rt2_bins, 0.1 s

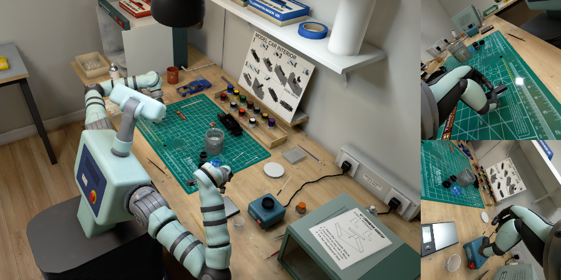R 398 -301 986, 27 -6 -96, 81 55 20, 20, tips 14 17 91, 14 62 91, 5 36 62. L 452 347 816, -30 -7 -95, -24 97 0, 1, tips 14 -28 91, 15 -47 92, 5 -37 58. Base. Camera -122 -918 1889, 44 61 -66, 83 -56 3

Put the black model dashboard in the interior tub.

0 128 128 128 128 128 128 190 128 128 128 128 128 128 128 128 128 128 128 130 128 128 128 255 128 128 128 128 128 128 128 128 127 128 128 128
